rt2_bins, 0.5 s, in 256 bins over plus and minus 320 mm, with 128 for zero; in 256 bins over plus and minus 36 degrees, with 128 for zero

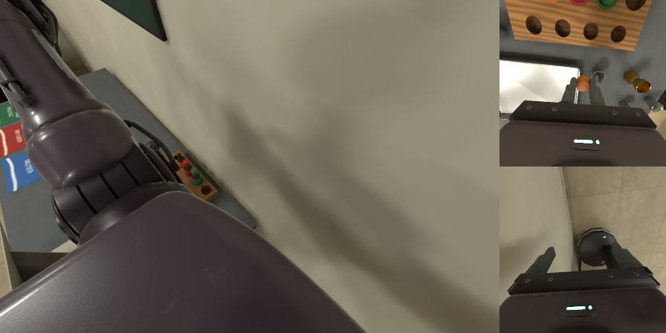R 155 -466 252, 0 0 -100, -100 0 0, 110. L 86 598 155, 0 0 -100, 1 -100 0, 23. Base. Head 48 54. Camera 101 55 802, 40 43 -81, 74 -67 0

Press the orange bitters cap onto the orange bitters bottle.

0 128 128 128 128 128 128 0 160 151 130 128 128 128 255 128 128 128 128 128
